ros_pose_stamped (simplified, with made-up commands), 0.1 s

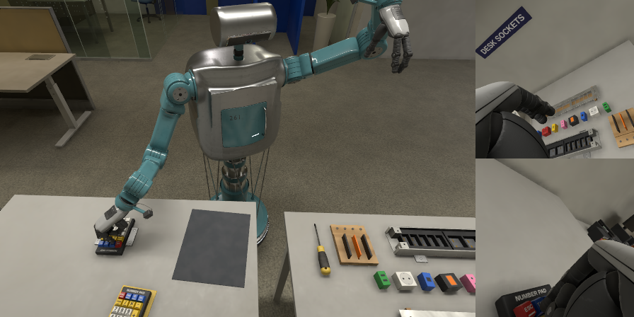R 386 -573 47, 5 -18 -98, 22 -96 18, 0, tips 21 44 80, 17 47 124, 6 44 75. L 396 321 530, 0 0 -100, -100 0 0, 96, tips 15 12 123, 21 -106 124, 4 -106 125. Base. Camera 939 -332 819, -69 26 -68, 35 94 0
right_pose: {position: {x: 0.3864, y: -0.5729, z: 0.0467}, orientation: {x: 0.990, y: 0.112, z: 0.013, w: 0.091}}
right_gripper: {position: 0.0000}
right_thumb: {thumb_x: 0.0209, thumb_y: 0.0443, thumb_z: 0.0804}
right_index: {index_x: 0.0175, index_y: 0.0471, index_z: 0.1239}
right_middle: {middle_x: 0.0058, middle_y: 0.0435, middle_z: 0.0747}
left_pose: {position: {x: 0.3957, y: 0.3209, z: 0.5302}, orientation: {x: 0.708, y: -0.707, z: 0.000, w: 0.002}}
left_gripper: {position: 0.0960}
left_thumb: {thumb_x: 0.0151, thumb_y: 0.0120, thumb_z: 0.1231}
left_index: {index_x: 0.0212, index_y: -0.1057, index_z: 0.1242}
left_middle: {middle_x: 0.0041, middle_y: -0.1062, middle_z: 0.1253}
base: {forward: 0.0000, left: 0.0000, turn_left: 0.000}

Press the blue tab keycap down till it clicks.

right_pose: {position: {x: 0.3830, y: -0.5702, z: 0.0277}, orientation: {x: 0.990, y: 0.112, z: 0.008, w: 0.085}}
right_thumb: {thumb_x: 0.0207, thumb_y: 0.0440, thumb_z: 0.0802}
right_index: {index_x: 0.0165, index_y: 0.0501, index_z: 0.1249}
right_middle: {middle_x: 0.0057, middle_y: 0.0435, middle_z: 0.0746}
left_pose: {position: {x: 0.3966, y: 0.3197, z: 0.5299}, orientation: {x: 0.708, y: -0.707, z: 0.000, w: 0.002}}
base: {forward: 0.0000, left: 0.0001, turn_left: 0.000}
